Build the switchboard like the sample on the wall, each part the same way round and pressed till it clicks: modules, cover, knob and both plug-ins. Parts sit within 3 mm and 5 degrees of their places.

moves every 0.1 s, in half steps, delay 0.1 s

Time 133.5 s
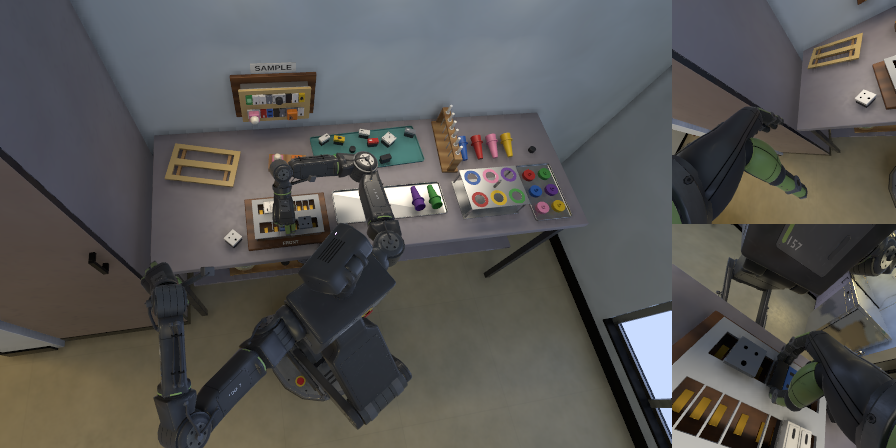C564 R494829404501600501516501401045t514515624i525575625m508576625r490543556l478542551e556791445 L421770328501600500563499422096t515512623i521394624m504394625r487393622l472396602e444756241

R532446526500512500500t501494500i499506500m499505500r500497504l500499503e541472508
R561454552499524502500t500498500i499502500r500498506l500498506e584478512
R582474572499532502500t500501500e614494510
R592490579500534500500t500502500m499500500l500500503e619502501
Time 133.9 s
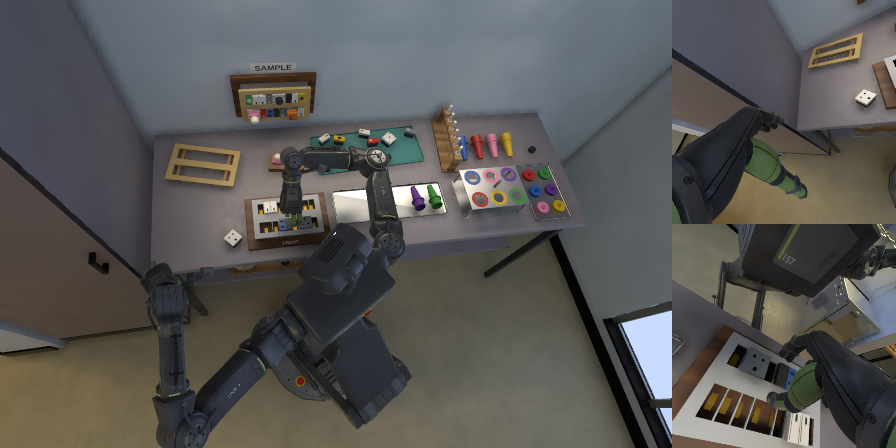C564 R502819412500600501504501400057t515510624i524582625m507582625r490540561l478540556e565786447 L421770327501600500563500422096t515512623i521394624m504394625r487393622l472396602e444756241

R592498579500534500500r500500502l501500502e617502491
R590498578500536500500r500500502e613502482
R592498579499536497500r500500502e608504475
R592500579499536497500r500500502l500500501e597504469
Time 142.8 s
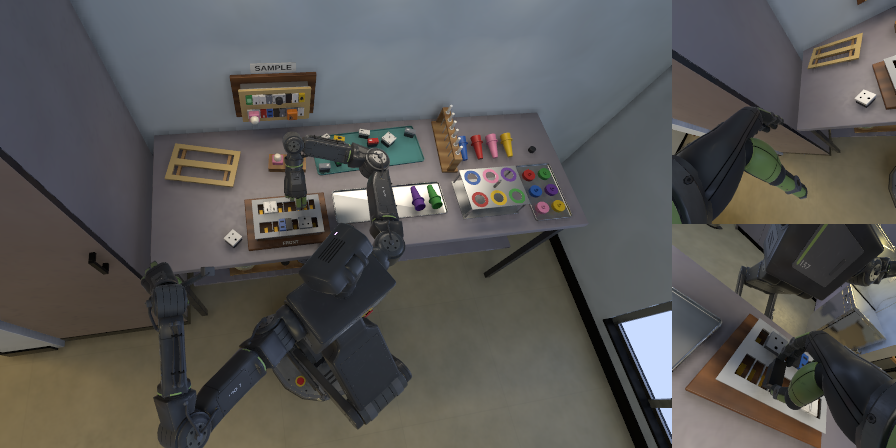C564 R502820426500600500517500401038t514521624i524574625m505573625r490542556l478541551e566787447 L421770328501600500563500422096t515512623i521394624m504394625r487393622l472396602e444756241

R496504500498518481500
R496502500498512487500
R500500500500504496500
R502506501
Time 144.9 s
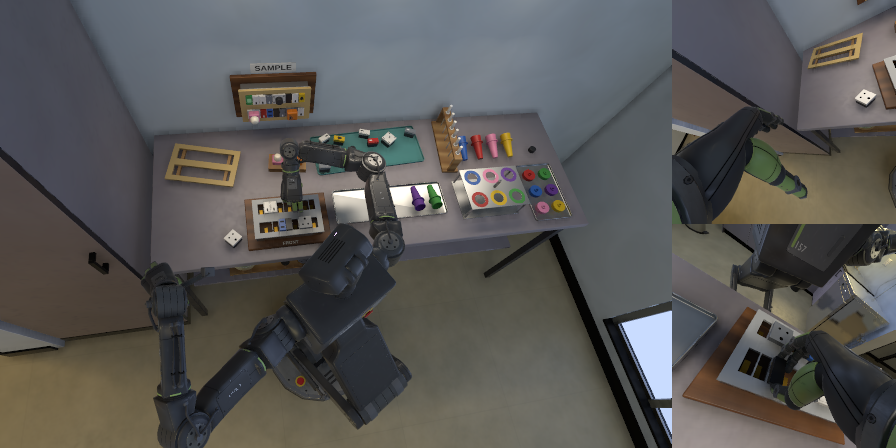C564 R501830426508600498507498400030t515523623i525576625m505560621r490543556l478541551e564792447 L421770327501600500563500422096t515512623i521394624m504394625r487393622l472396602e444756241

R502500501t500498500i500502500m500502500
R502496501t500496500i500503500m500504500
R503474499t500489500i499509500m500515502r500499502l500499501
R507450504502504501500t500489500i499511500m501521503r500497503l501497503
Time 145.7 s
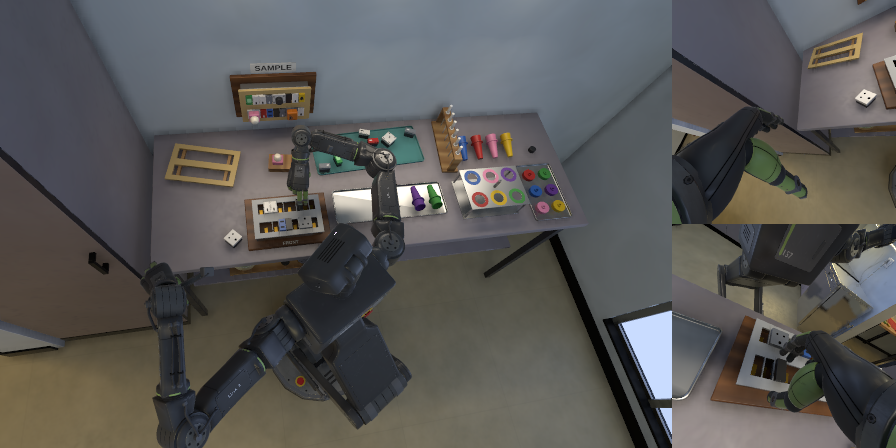C564 R509819434508600498487499401058t515511625i524585626m506582625r490540562l478539556e572787447 L421770328501600500563499422096t515512623i521394624m504394625r487393622l472396602e444756241

R590498583501564503500i500498500r500500502e618502480
R588500582501564503500r500500502l501500502e608500475
R588498582502564501500r500500502l501500502e597500469
R587498584502564501500r500500502
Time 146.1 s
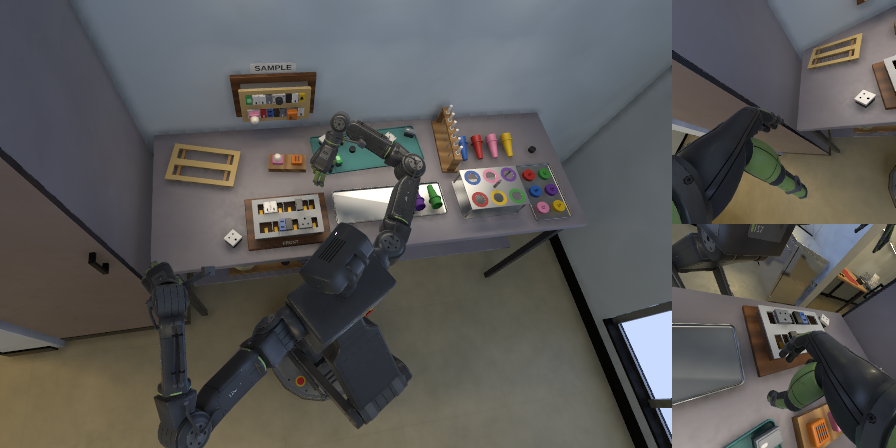C564 R528819452504600495443499418055t515512625i524582626m506582625r490540564l479539558e597787444 L421770328500600500563500422096t515512623i521394624m504394625r487393622l472396602e444756241

R587500584502564501500
R586500581502562501500r500500501
R588498582504562500500
R587498584504564500500
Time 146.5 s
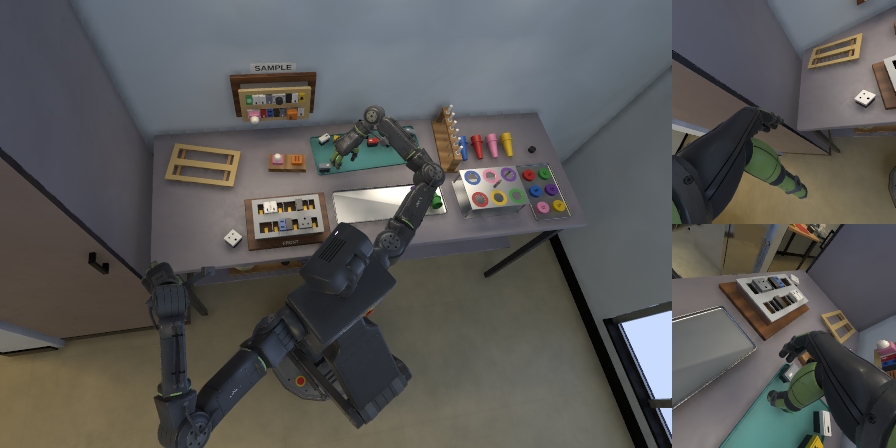C564 R544819468502600495414499449055t515512624i524582626m506582625r490540566l479539559e614788436 L421770328500600500563500422096t515512623i521394624m504394625r487393622l472396602e444756241

R586498583503564499500
R585500580503564499500
R585500580504564497500
R586498583504564497500
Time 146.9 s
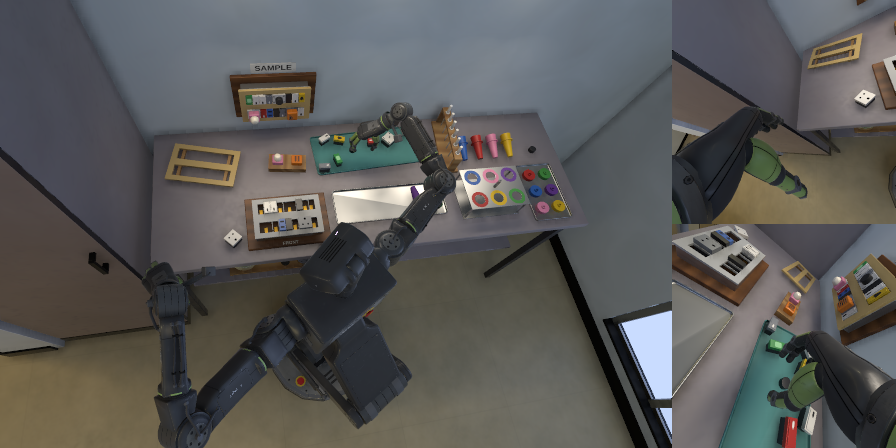C564 R565819488500600497400500501055t515512624i524582626m506582625r490540566l479539559e623788430 L421770328500600500563500422096t515512623i521394624m504394625r487393622l472396602e444756241

R586498583503564499500
R584500582504562497500
R581506578504562497500
R573514572504556497500
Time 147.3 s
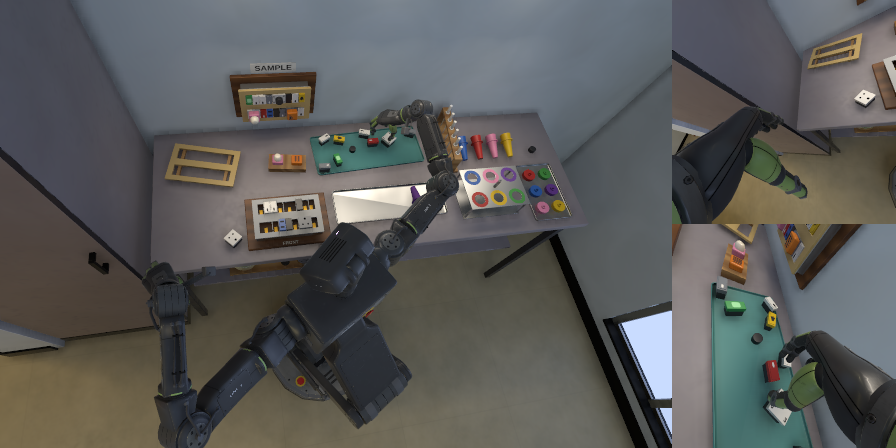C564 R584820506500600499412500547055t515512624i524582626m506582625r490540566l479539559e625787428 L421770328500600500563500422096t515512623i521394624m504394625r487393622l472396602e444756241

R548530550504538497500
R520542526501518498500
R504530509501506498500
hold
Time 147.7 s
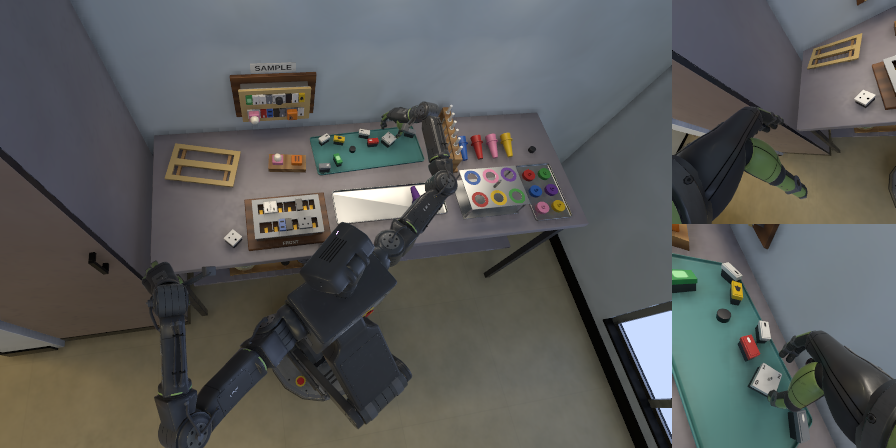C564 R594826515500600499425500567055t515512624i524582626m506582625r490540566l479539559e624788429 L421770328500600500563500422096t515512623i521394624m504394625r487393622l472396602e444756241

hold
hold
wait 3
R496498498
R494498499
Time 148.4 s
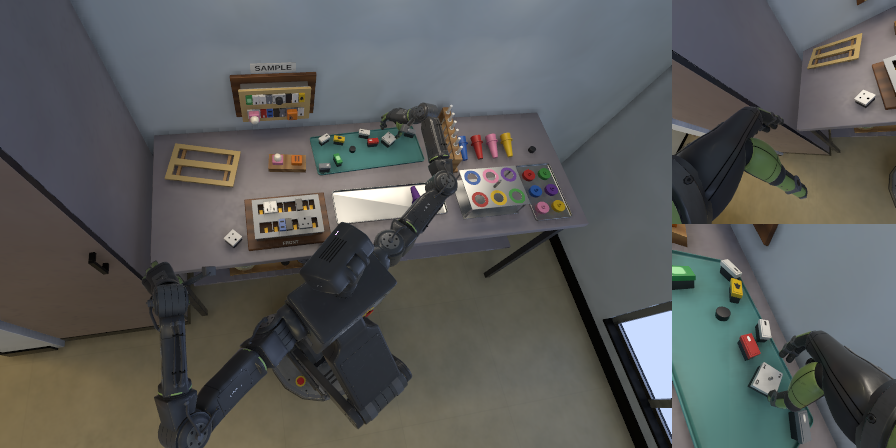C564 R594827515501600500426500567055t515512624i524582626m506582625r490540566l479539559e624789429 L421770328500600500563500422096t515512623i521394624m504394625r487393622l472396602e444756241

R494498499
hold
hold
R505514496
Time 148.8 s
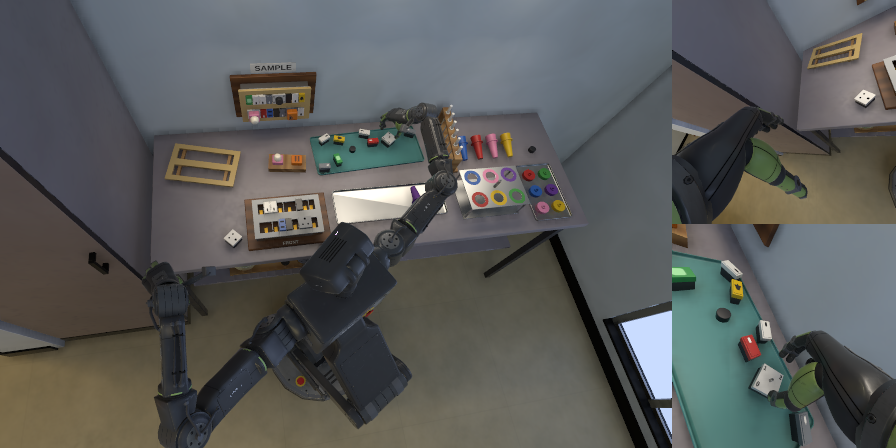C564 R593827515501600500426500567055t515512624i524582626m506582625r490540566l479539559e624789429 L421770328500600500563500422096t515512623i521394624m504394625r487393622l472396602e444756241

R510528494500502500500
R509532496
R503528499
R500520500
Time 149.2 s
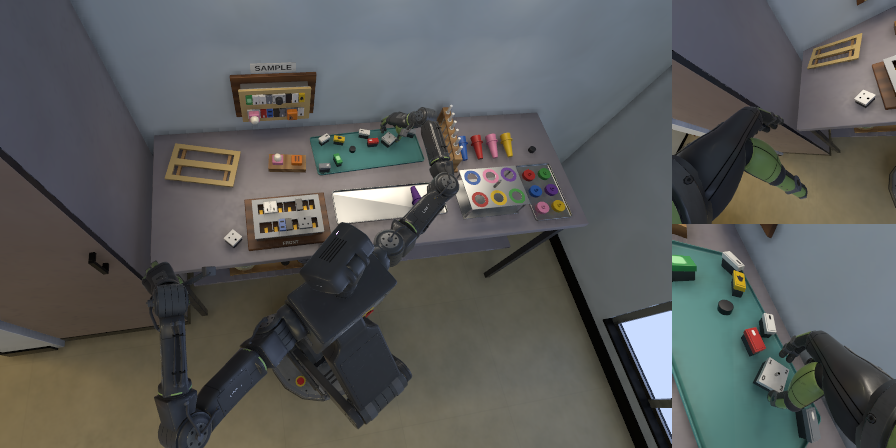C564 R595833514500600500426500568055t515512624i524582626m506582625r490540566l479539559e626789427 L421770328500600500563500422096t515512623i521394624m504394625r487393622l472396602e444756241

R498512499
R498504499
R498500499
hold
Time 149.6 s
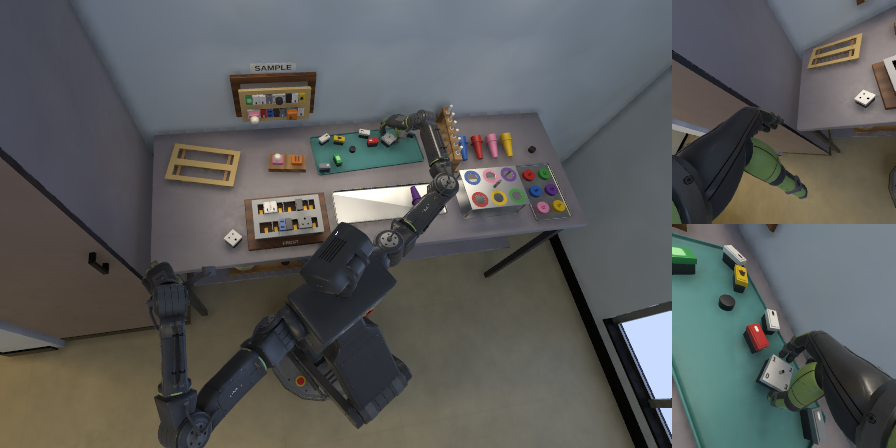C564 R595835514500600500426500568055t515512624i524582626m506582625r490540566l479539559e626790427 L421770328500600500563500422096t515512623i521394624m504394625r487393622l472396602e444756241

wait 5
R500496500
hold
hold
hold
Rt500512500i500488500m500488500
hold
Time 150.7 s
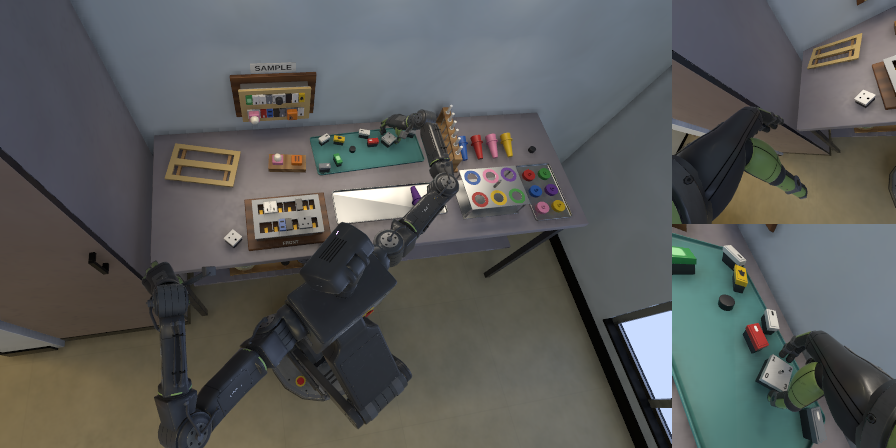C564 R595835514500600500426500568055t515512624i524582626m506582625r490540566l479539559e626790427 L421770328500600500563500422096t515512623i521394624m504394625r487393622l472396602e444756241

Rt500511500i500488500m500488500
Rt501506499i500497499m500497499
Rt502522495i499491498m499491497r500500498l500501498
Rt504536488i498485495m499485493r500500497l501500497
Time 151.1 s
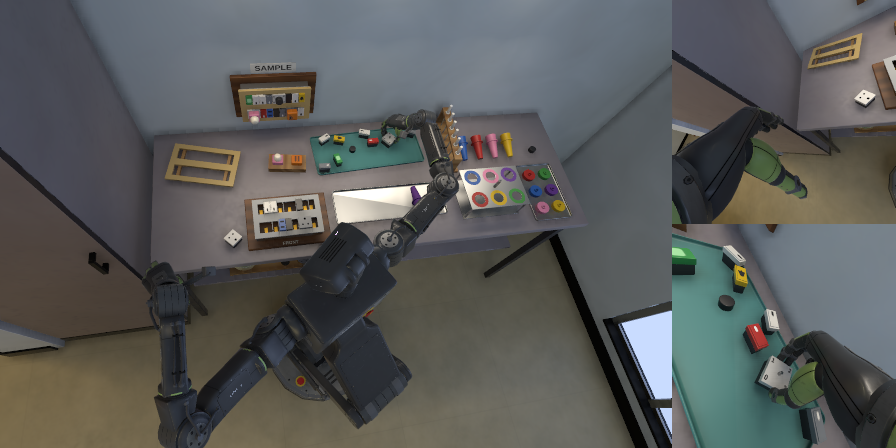C564 R595835514500600500426500568042t514516625i524573626m507573626r490540566l479539559e626790427 L421770328500600500563500422096t515512623i521394624m504394625r487393622l472396602e444756241

R498484499t504539487i498481495m499482493r500500497l501500497
R498458499t504539486i498478494m499480492r500500497l501500497
R492428494r500500497
R484404487500502500500r500500497l500500498
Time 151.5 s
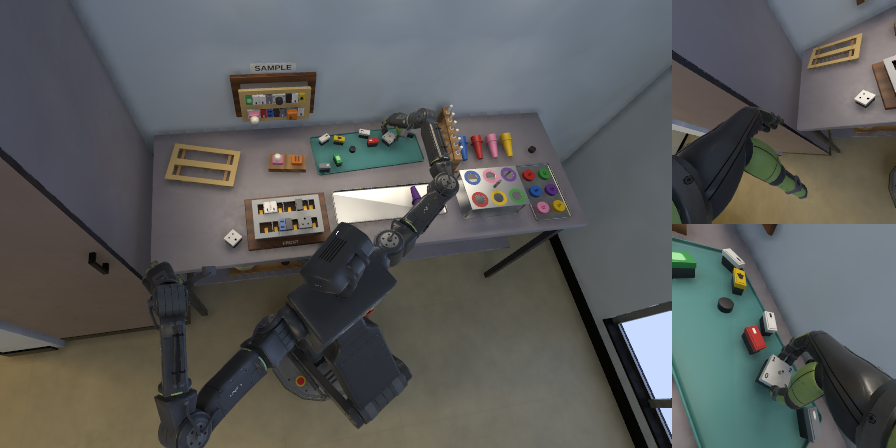C564 R595831514500600500426500568040t515519624i524574625m506574625r490540562l479539556e626789427 L421770328500600500563500422096t515512623i521394624m504394625r487393622l472396602e444756241

R465408468500506500500t503539486m500480493r500500497l500500498
R436440444500512500500
R417472425500516500500r500501498l500501498
R409488419500516500500
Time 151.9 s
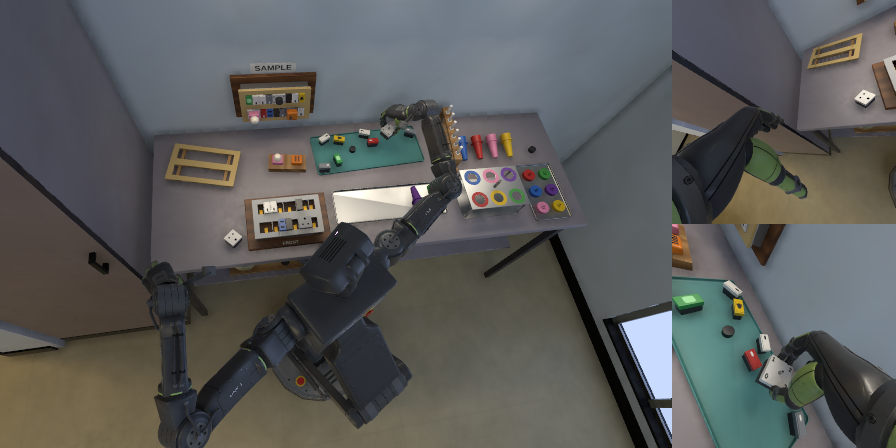C564 R587815508501600500430500571040t515519624i524573625m507574625r490540559l479539553e629787425 L421770328500600500563500422096t515512623i521394624m504394625r487393622l472396602e444756241

R407494418500516500500
R405496419499516502500r500501498l500501499
R405496419499516502500
R405498419499516502500
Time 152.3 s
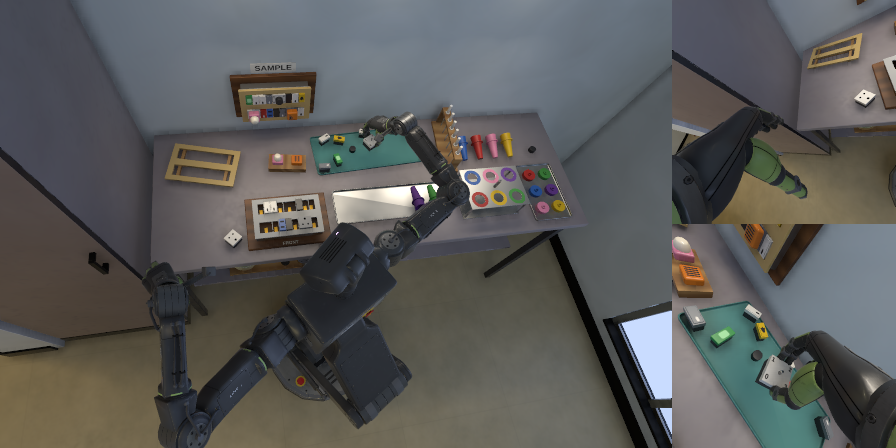C564 R568813490501600501439500579040t514519624i525573625m507574625r490541557l478540552e633787420 L421770328500600500563500422096t515512623i521394624m504394625r487393622l472396602e444756241

R406498420499518502500t505539486r499502499l500501500
R406498417497518501500
R406496417497516501500e448498548 Le500500500
R406496420499516502500
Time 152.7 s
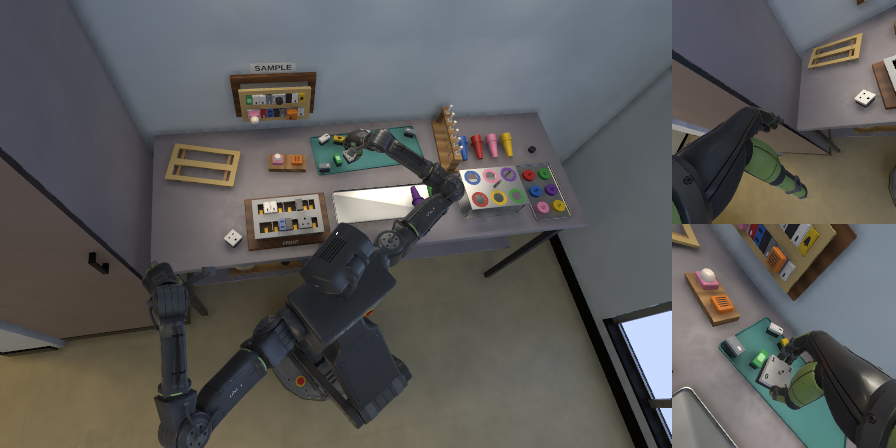C564 R548813472501600501450500586040t515519624i525573625m507574625r490543556l478542551e628787425 L421770328500600500563500422096t515512623i521394624m504394625r487393622l472396602e444756241

R406496420500518500500
R407498418498518499500
R407496418499518502500
R407496418499518502500e372484551
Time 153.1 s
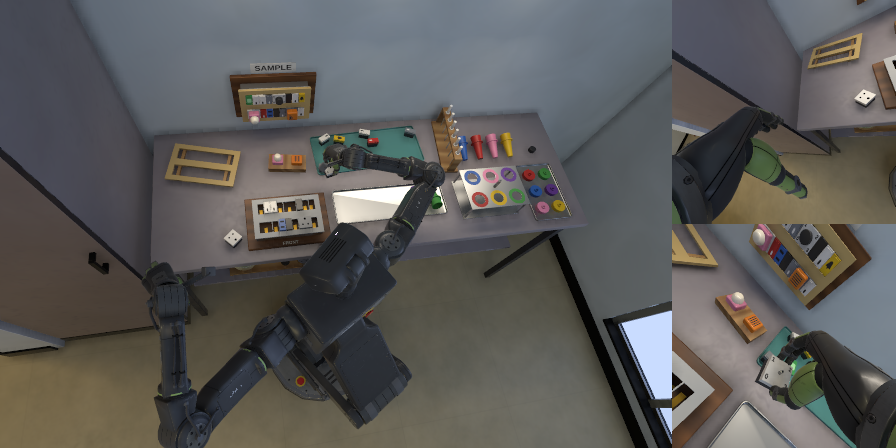C564 R528813455501600501461500592040t515519624i525573625m507574625r490543556l478542551e610786438 L421770328500600500563500422096t515512623i521394624m504394625r487393622l472396602e444756241

R407498418497516501500e369456536
R407498418497516501500e367426517
R409500419500516500500e367416501
R413506421500516500500e371418485
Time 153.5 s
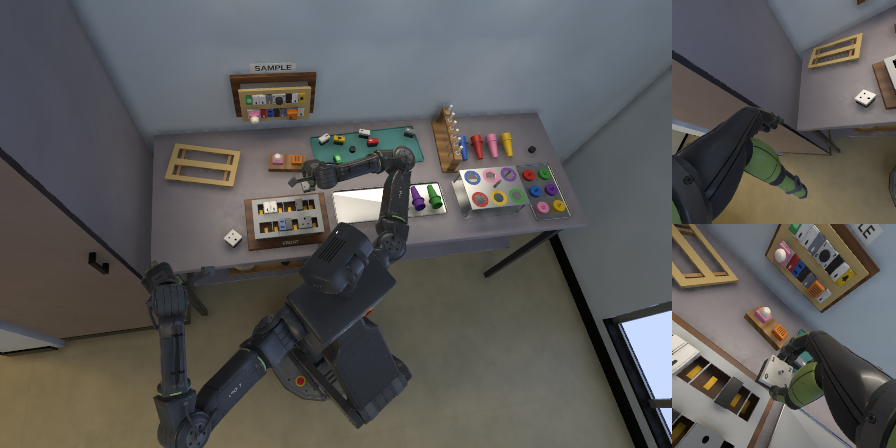C564 R508812437500600500473500596040t515519624i525573625m507574625r490543556l478542551e582777446 L421770328500600500563500422096t515512623i521394624m504394625r487393622l472396602e444756241

R431520437499514502500e397438478
R462536465499508502500e439466482
R485536485e473486491
R499518497
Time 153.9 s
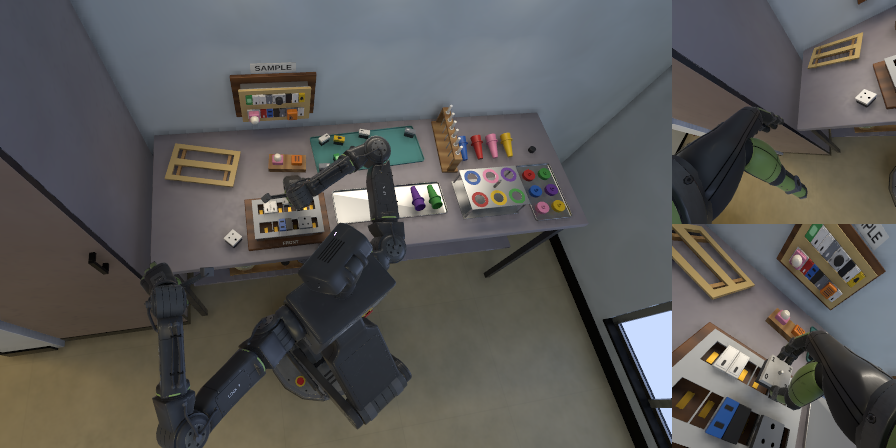C564 R493817424501600501482499598040t515519624i525573625m507574625r490543556l478542551e560764442 L420770327501600500563500422096t515512623i521394624m504394625r487393622l472396602e444756241

hold
hold
hold
hold
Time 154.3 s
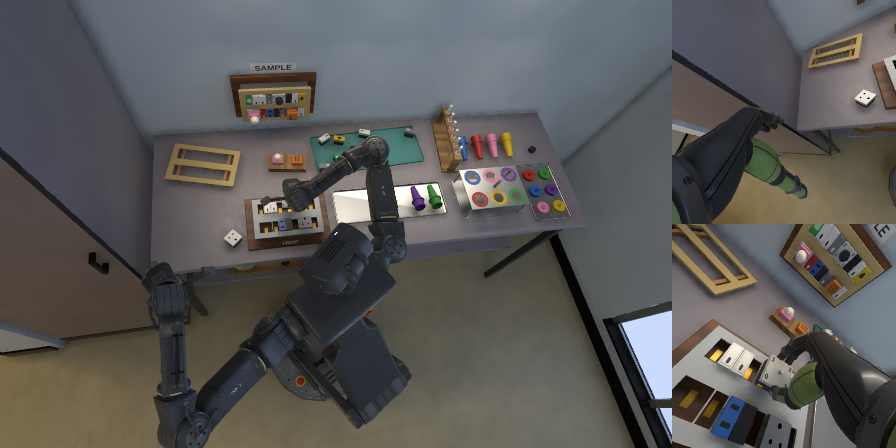C564 R493819423500600500482500598040t515519624i525573625m507574625r490543556l478542551e560764442 L421770328500600500563500422096t515512623i521394624m504394625r487393622l472396602e444756241

hold
hold
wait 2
R504500502t506539486i497479494
hold
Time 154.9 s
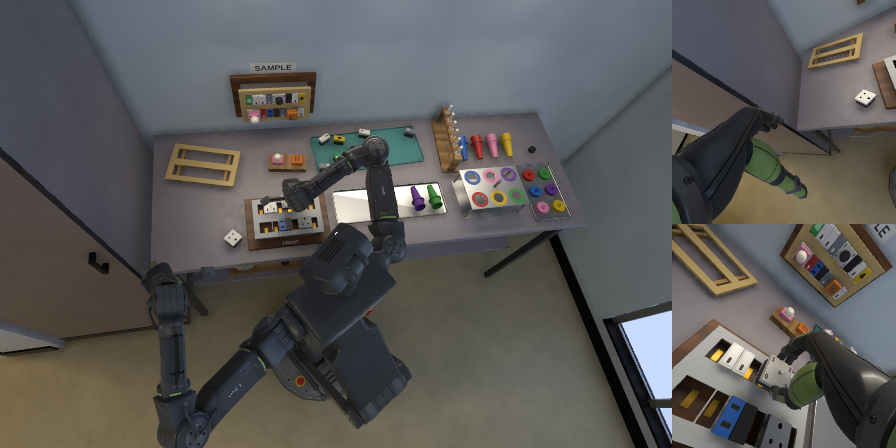C564 R493819423500600500482500598040t515519624i525573625m507574625r490543556l478542551e560764442 L421770327501600500563500422096t515512623i521394624m504394625r487393622l472396602e444756241

hold
hold
R509502505498502499500e505494498
R513504509498504499500e510490498
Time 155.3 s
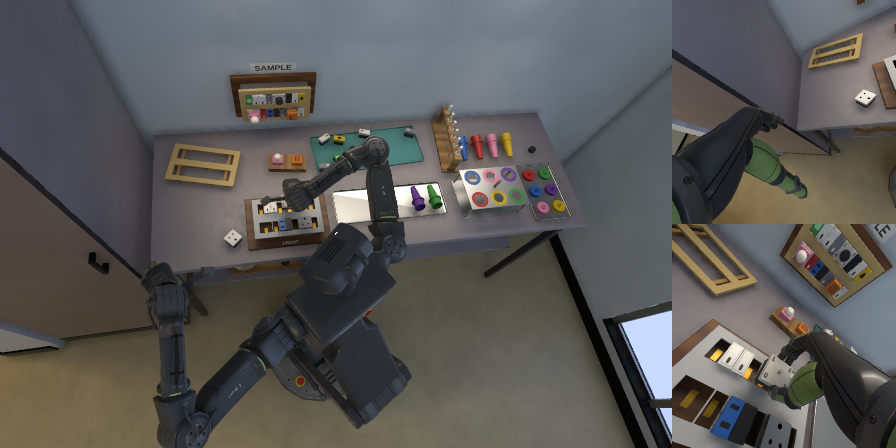C564 R493820424500600500482500598040t517519625i524574625m507573625r490543556l478542551e560764442 L421770327501600500563500422096t515512623i521394624m504394625r487393622l472396602e444756241

R510502507
R505502503500502500500
R503510499e496498498
R502516501t502539486e497494496
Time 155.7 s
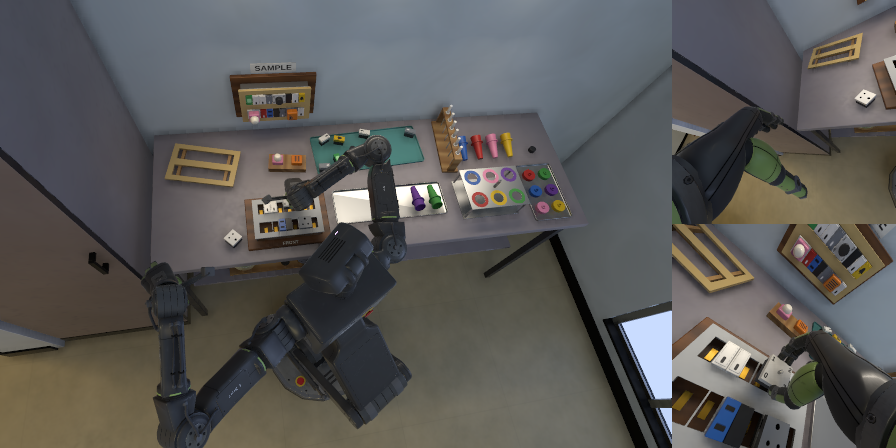C564 R495821425501600500484501599040t517519625i524574625m507573625r490543556l478542551e561763442 L421770328500600500563500422096t515512623i521394624m504394625r487393622l472396602e444756241

R502510501
R502502501
hold
hold
hold
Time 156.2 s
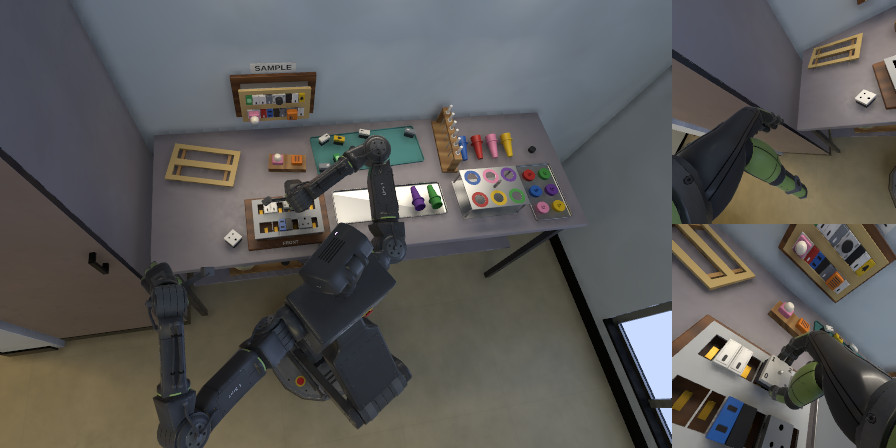C564 R495823425501600500485501599040t516519625i524574625m507573625r490543556l478542551e561762442 L421770327501600500563500422096t515512623i521394624m504394625r487393622l472396602e444756241

R503500499500498500500
R503500499498494499500
R502502501498492499500
R502506501
R504510502
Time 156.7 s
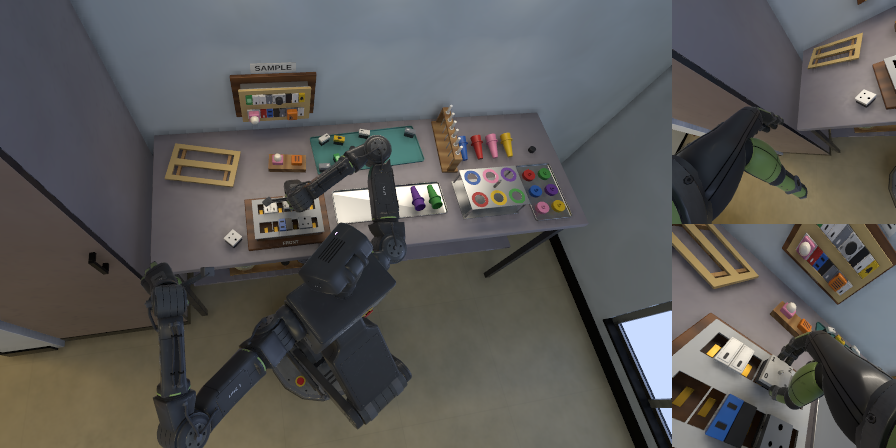C564 R495823424501600499481501598040t516519625i524574625m507573625r490543556l478542551e562763442 L421770327501600500563500422096t515512623i521394624m504394625r487393622l472396602e444756241

R502512501
R502510501
hold
hold
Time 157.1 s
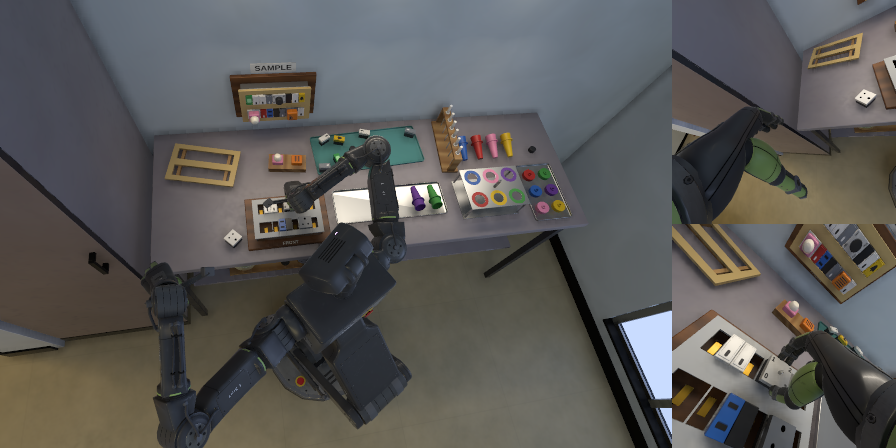C564 R495826424502600499481501598040t516519625i524574625m507573625r490543556l478542551e561764442 L421770327501600500563500422096t515512623i521394624m504394625r487393622l472396602e444756241

hold
Rt504546481i497475493m499477491
R503500499501502503500t504548479i497474492m499476490
R503506499
R503514499
R502518501
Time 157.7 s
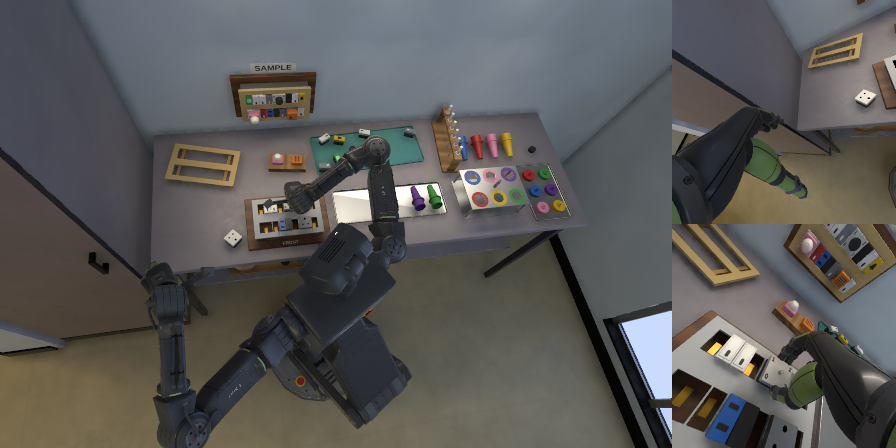C564 R495827424500600499482501598039t515519624i524573625m508574625r490543556l478542551e561765443 L421770327501600500563500422096t515512623i521394624m504394625r487393622l472396602e444756241

R502520501
R502520501t505546481i497475493m498477491
R502520501t505545481i497476493
R504526502t505544482
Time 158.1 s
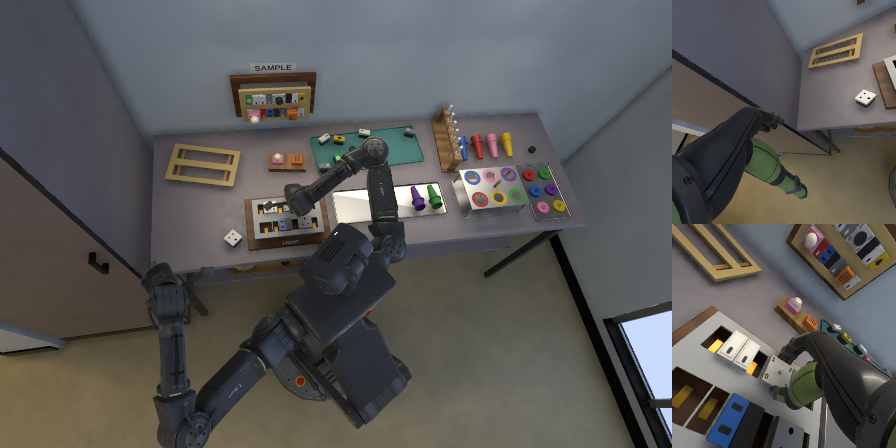C564 R495830424500600500482500598039t514519624i524573625m508573625r490543556l478542551e560767443 L421770327501600500563500422096t515512623i521394624m504394625r487393622l472396602e444756241

R504532502m498478492
Rt505544483
R504530502t506546481i497475493m498477491
Rt506548480i497474492m499476491
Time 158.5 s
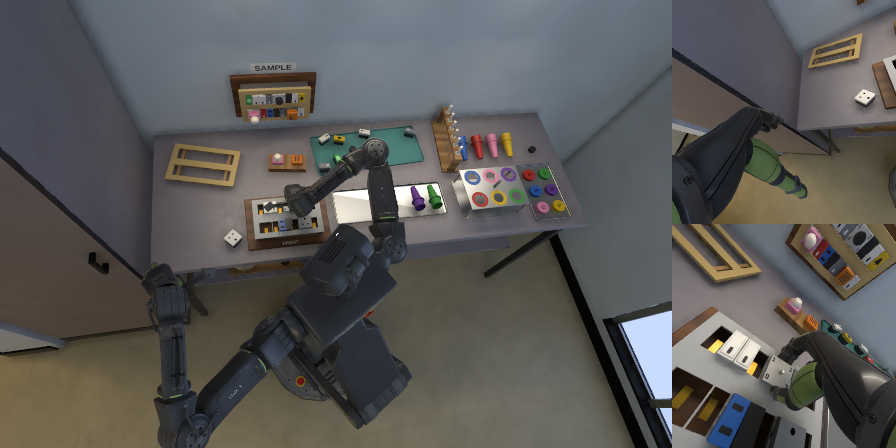C564 R495831424499600500481500598039t514519624i524573625m506573625r490543556l478542551e561767443 L421770327500600500563500422096t515512623i521394624m504394625r487393622l472396602e444756241

Rt506548479
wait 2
R505528503t506547481i497476493m499477491
R504514502t502524495i499488498m499488497
R502500501t500499500i500501500m500500501
R502498501t500498500i500502500m500502500
